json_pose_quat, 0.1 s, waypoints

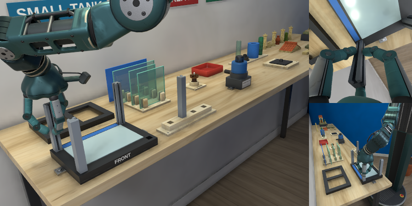R 537 206 935, 5 0 -100, -40 92 -2, 17, tips 0 -19 151, 12 7 150, -15 9 151. Base. Camera -63 489 1238, 62 -68 -38, -75 -66 -6
{"arm": {"position": [0.537, 0.206, 0.935], "rotation": [0.024, -0.205, 0.978, -0.007], "gripper": 0.017, "thumb": [0.000, -0.019, 0.151], "index": [0.012, 0.007, 0.150], "middle": [-0.015, 0.009, 0.151]}, "base": [0.000, 0.000, 0.000]}

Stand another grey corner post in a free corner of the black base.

{"arm": {"rotation": [0.023, -0.205, 0.978, -0.008], "gripper": 0.020, "thumb": [0.000, -0.021, 0.151], "index": [0.014, 0.008, 0.150], "middle": [-0.015, 0.009, 0.150]}}
